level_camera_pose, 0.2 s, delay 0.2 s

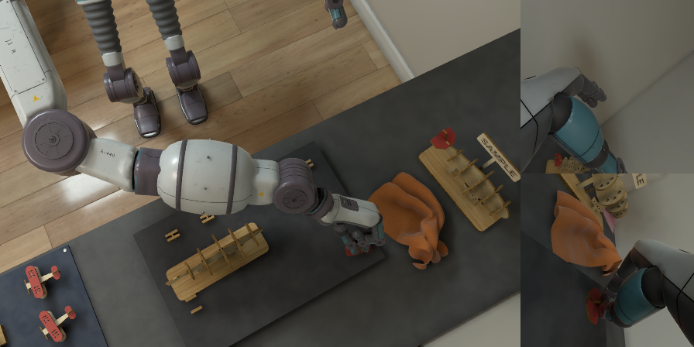R 222 1128 171, 20 81 -55, 98 -17 11, 0, tips 21 46 153, 25 68 156, 8 55 93. L 165 627 465, 61 23 -76, -78 0 -63, 119, tips 21 14 152, 30 -130 154, 6 -130 154. Camera 1984, 0 96 29, 100 0 0
R555782293520581445598483511000t500500500i500500500m500500500 L541657366561523424422500437119t500500500i500500500m500500500

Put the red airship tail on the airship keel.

R555778292520581445598483510000t501510497i501491497m500499496
